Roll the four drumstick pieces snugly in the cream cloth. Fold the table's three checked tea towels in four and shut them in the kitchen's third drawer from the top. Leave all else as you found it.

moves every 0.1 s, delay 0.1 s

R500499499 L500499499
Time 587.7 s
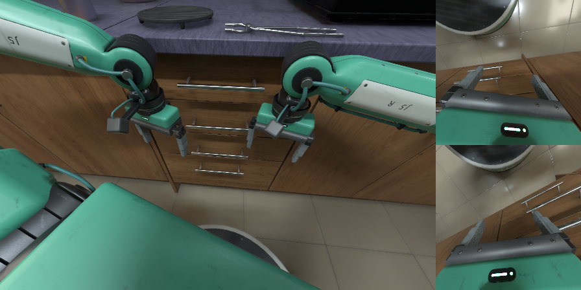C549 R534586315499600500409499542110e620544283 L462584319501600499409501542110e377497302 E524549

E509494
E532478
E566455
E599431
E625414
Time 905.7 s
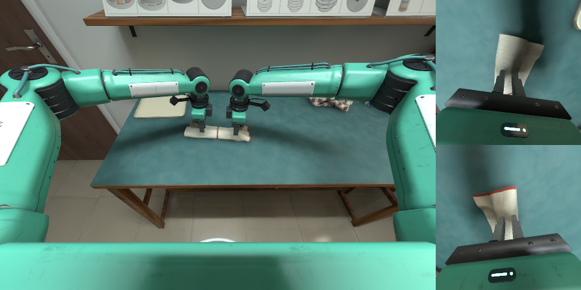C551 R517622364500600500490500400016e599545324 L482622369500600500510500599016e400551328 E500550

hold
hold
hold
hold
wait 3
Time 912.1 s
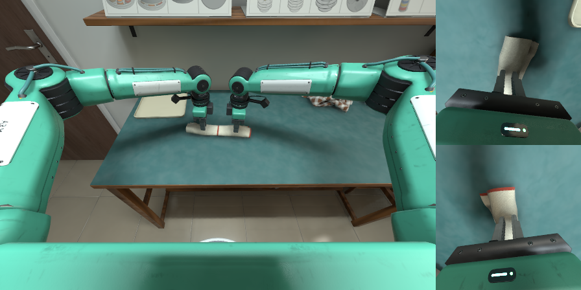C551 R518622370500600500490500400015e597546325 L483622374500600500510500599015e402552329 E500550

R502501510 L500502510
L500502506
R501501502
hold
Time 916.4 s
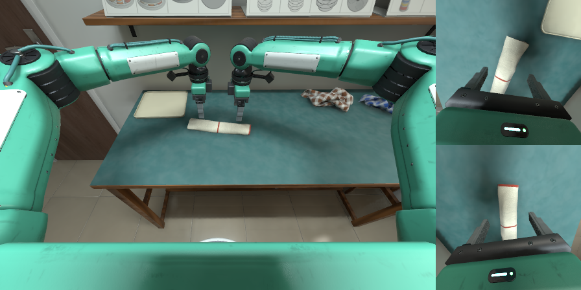C551 R518604375500600500500500400090e596538323 L482604380500600500500500600090e405543328 E500550

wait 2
E492497
E469491
E436481
E403472
E382466
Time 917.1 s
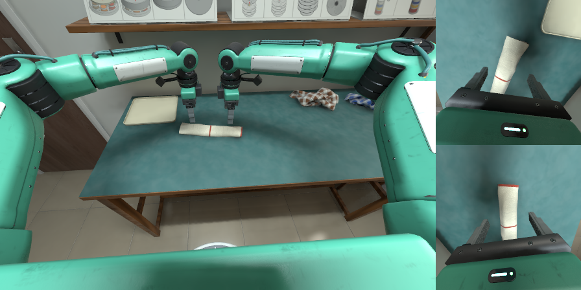C548 R496605376500600500515500401090e581539337 L460605376500600500485500599090e391544313 E491547

E379466
E395470
E426479
hold
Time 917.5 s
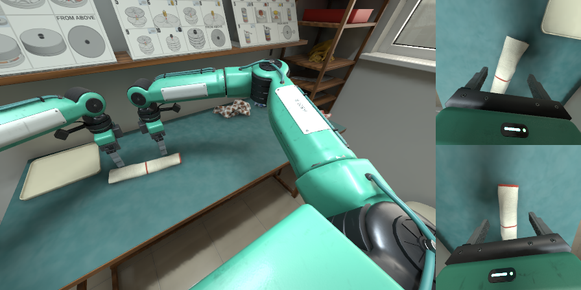C541 R428608358500600500559500420090e521542362 L396608340500600500441500581090e364547253 E463540

hold
hold
hold
hold
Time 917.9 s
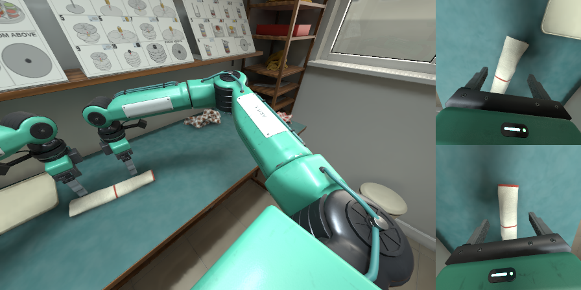C539 R416608351500600500567500426090e508542364 L386608330500600500433500575090e363548240 E458538

hold
R503498501500500500495 L499498497500500500495
R515494507 L492493484
R528488514500500500496 L484488470501500500494e486494470
R534485517 L480485462e485491465
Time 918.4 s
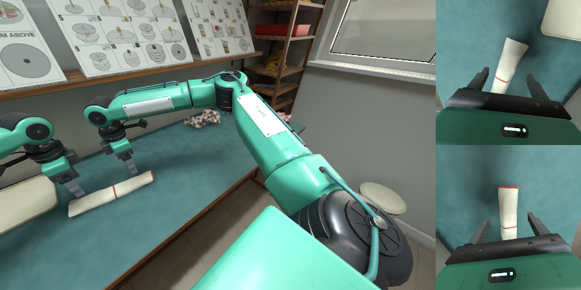C539 R420607353500600500567500426081e515541366 L384607326500600500433500575082e359546233 E458538

R535485517500500500496 L480485462500500500495
R535486518e533496506 L479486463
R535486519500500500496e534496505 L479487463499500500496
R535486519e534498504 L479486462
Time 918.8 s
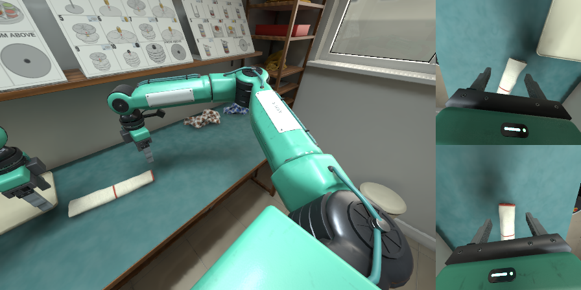C539 R435601361499600500567500426073e530539368 L374601311500600500433500575073e353543217 E458538

R535486518500500499495e532497502 L480485462500500500496
R535486518 L480486462
R534486518500500500496 L479486462500500500496
R534486518 L479486463
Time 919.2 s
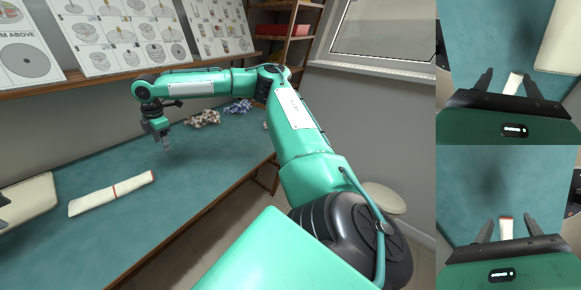C539 R449595369500600500567500426064e545538369 L365595295500600501433500575065e350543200 E458538

R535486517500500500496 L480486463499500500495e499497466
R535485518 L480486463
R533487517e525500497 L481486465
R521492510e515497497 L488491477
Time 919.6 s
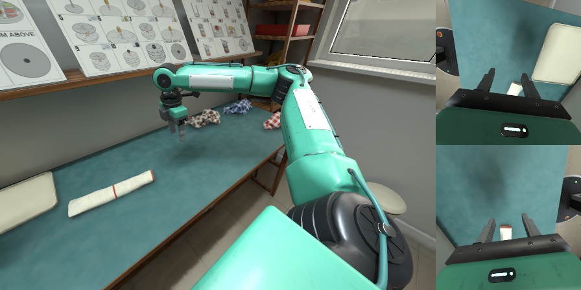C539 R464589376499600500567500426060e559539368 L356589280500600500433500575060e350542185 E458538

Re503498499
hold
hold
hold
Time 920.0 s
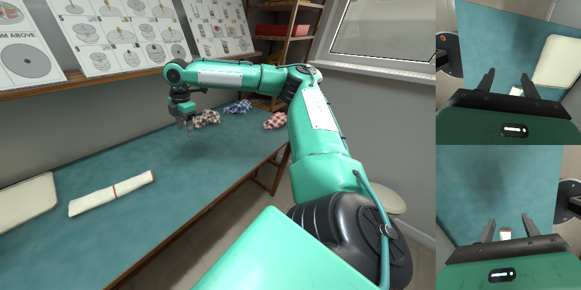C539 R467588378500600500567500426060e560539367 L354588276500600500433500575060e350543183 E458538

hold
R501498499
hold
R501499499
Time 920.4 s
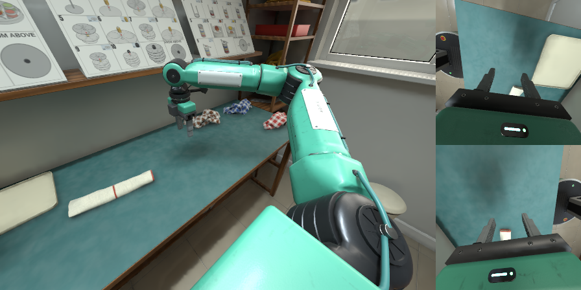C539 R467588378500600500567500426060e560539367 L354588276500600500433500575060e350543183 E458538

hold
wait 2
E508501
E532503
E565506
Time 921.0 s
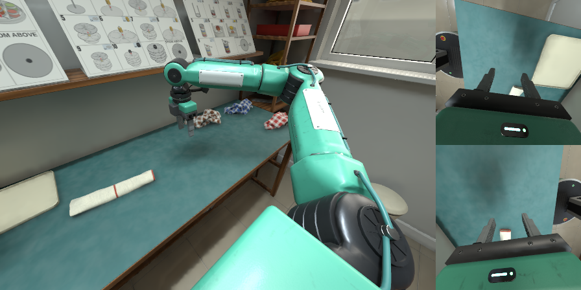C539 R472588379500600500564500423060e565539365 L356588281500600500436500577060e348542189 E460538

E597509
E618511
E621512
E606510
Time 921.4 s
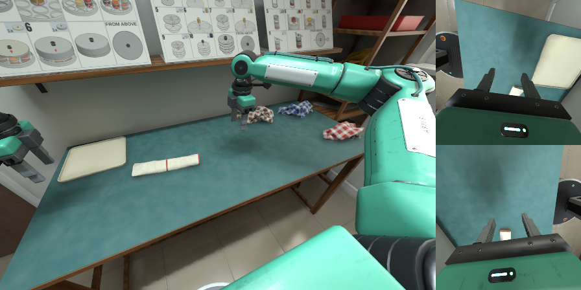C541 R539587375500600500525500403060e617538323 L392587337500600500475500597060e346542256 E485541

E574507
hold
hold
hold
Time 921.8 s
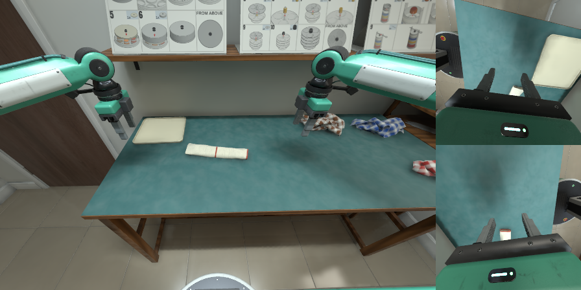C543 R574587360500600500500500400060e637537291 L422587360500600500500500600060e357541293 E500542

hold
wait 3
B500498500
B501492500
B502484500
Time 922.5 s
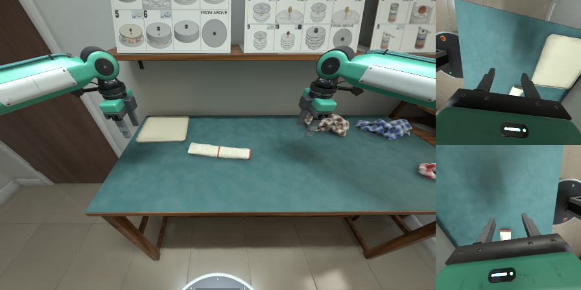C543 R575586360500600500500500400060e638537290 L423587360500600500500500600060e359541294 E500542

B503476501
B504468501
B505461501
B506454501
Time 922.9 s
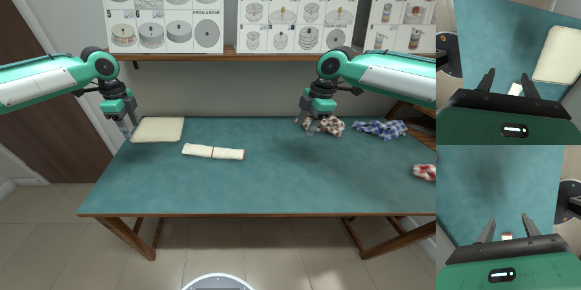C543 R575586360500600500500500400060e640537290 L423587360500600500500500600060e361541294 E500542

B507448501
B507442501
B507438501
B508434501
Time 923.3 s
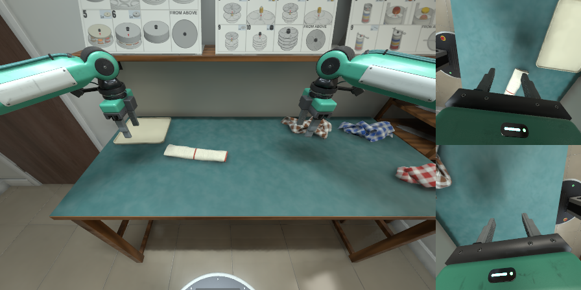C543 R575587360500600500500500400060e641537290 L423587360500600500500500600060e361541294 E500542

B509431501
B509428501
B509427501
B509427501
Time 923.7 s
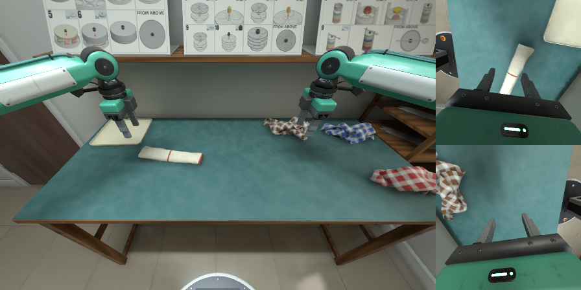C543 R575587360500600500500500400060e641537290 L423587360500600500500500600060e362541294 E500542

B509428501
B509430501
B509432501
B509435501
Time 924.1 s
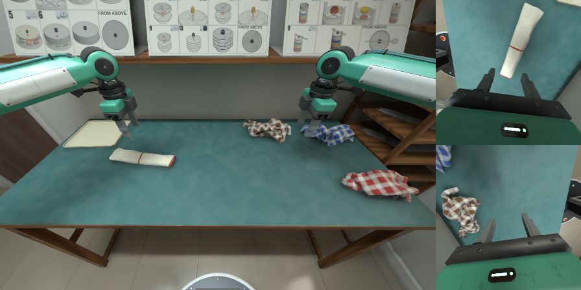C543 R575587360500600500500500400060e640537290 L423586360500600500500500600060e361541294 E500542

B508439501
B507444501
B506450501
B505457501
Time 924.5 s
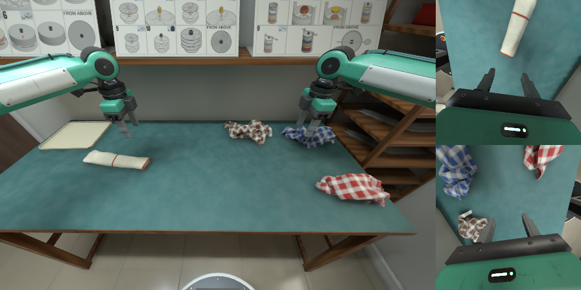C543 R575587360500600500500500400060e637537290 L423586360500600500500500600060e357541294 E500542

B504464501
B504471501
B503478500
B502486500
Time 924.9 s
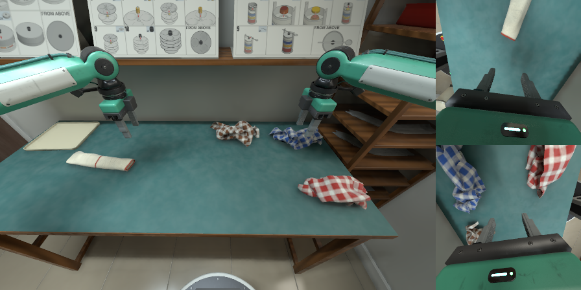C543 R575587360500600500500500400060e638537290 L423586360500600500500500600060e358541294 E500542

hold
hold
hold
R499508482 B500500500
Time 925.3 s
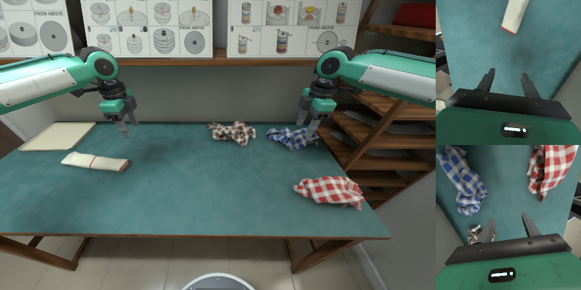C543 R575587360500600500500500400060e637537290 L423587360500600500500500600060e358541294 E500542

R500518466500501500500
R500522457
R499520458e515508480
R498520458
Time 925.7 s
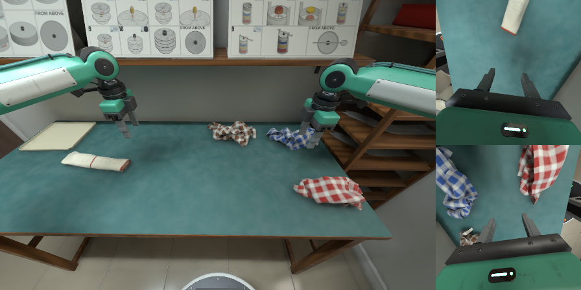C543 R574594347500600501499501400060e644541282 L423586360500600500500500600060e357541294 E500542

R497519461499501500500
R499513475
R500504491
hold
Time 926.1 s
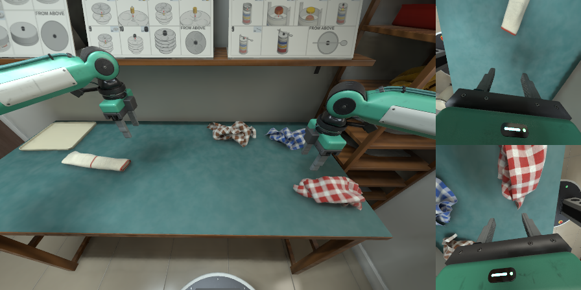C543 R574600334500600500498500400060e647544276 L423586360500600500500500600060e358541294 E500542

hold
hold
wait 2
R500499500
hold
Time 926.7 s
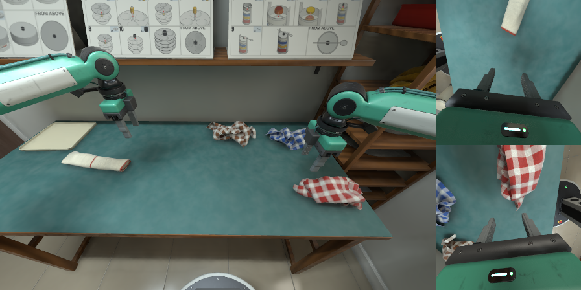C543 R574600334500600500498500400060e647544277 L423587360500600500500500600060e358541294 E500542

hold
hold
R497518492501500500490
R493536486501500500480
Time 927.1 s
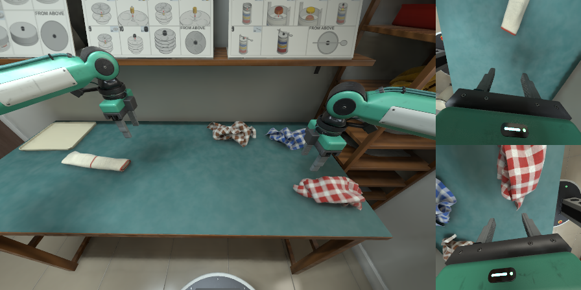C543 R573603333500600500498500400055e648545276 L423587360500600500500500600060e358541294 E500542

R491545482
R491543484500500500497e498510506
R494536489
R498526495500500500497
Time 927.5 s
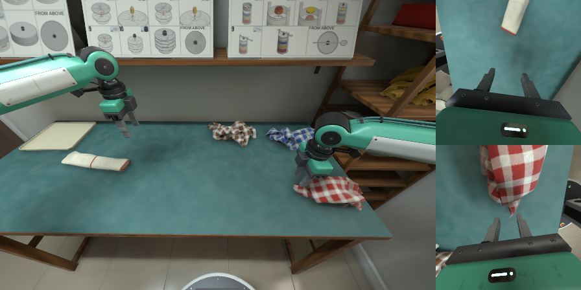C543 R570621327500600500498500400037e648550278 L423586360500600500500500600060e358541294 E500542

R500522498
R500520499
R500513499
hold
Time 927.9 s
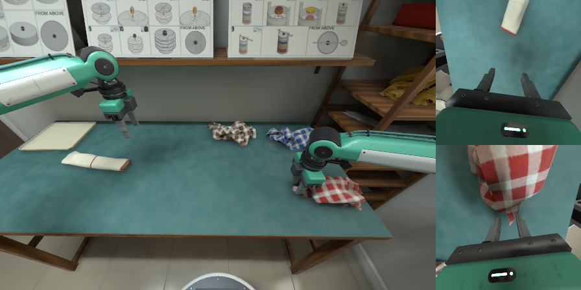C543 R570629327500600500498500400034e647553279 L423587360500600500500500600060e358541294 E500542

hold
hold
R500499499500500500466
hold
hold
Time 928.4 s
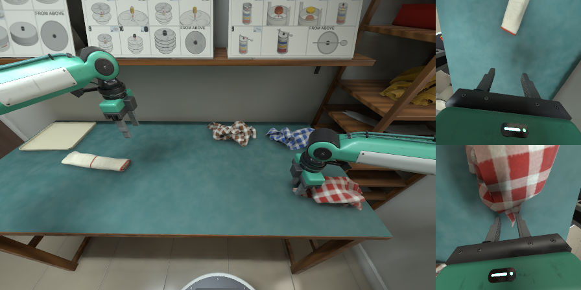C543 R570629327500600500498500400014e647553279 L423587360500600500500500600060e358541294 E500542

hold
hold
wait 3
R495490499501503500500
R491480499501506500500
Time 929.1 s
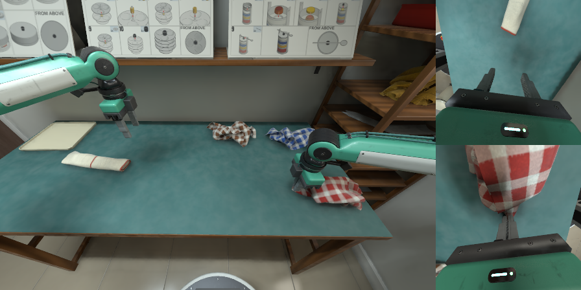C543 R570629327500600500498500400002e647553279 L423587360500600500500500600060e358541294 E500542

R489475499500508500500
R489476499499508500500
R489476499500508500500
R489476499500509500500e493487508
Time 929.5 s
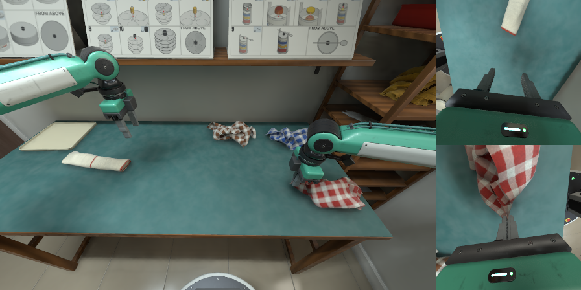C543 R565619327500600500487500401002e645549282 L423587360500600500500500600060e358541294 E500542

R488478499500513500500e492485509 L501502496
R486481500500516500500 L502505493500500500503
R484482500500518500500 L503507492
R484482500500519500500 L503506492
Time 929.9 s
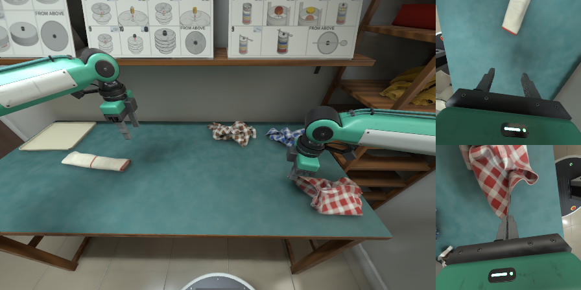C543 R560610327501600500467501405002e642544286 L423588359500600500500500600063e357542294 E500542

R485481499500519500500 L503506492
R485482499500519501500 L503506492
R485481500500519501500 L502506492
R485482500500519500500 L502506492500501500503
